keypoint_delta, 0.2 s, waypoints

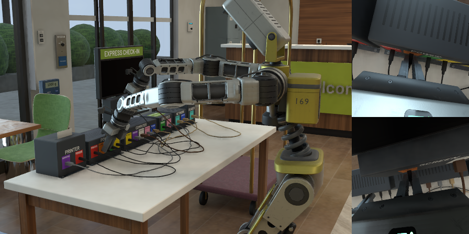R -211 345 1940, -44 86 24, 48 0 88, 11. L -277 470 1720, -44 86 24, 49 0 87, 11. Base. Camera 523, 0 20 98, 100 0 0

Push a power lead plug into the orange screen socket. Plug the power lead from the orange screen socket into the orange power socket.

R500500500506501510496501491 L502500499494500491504500510 B499500500
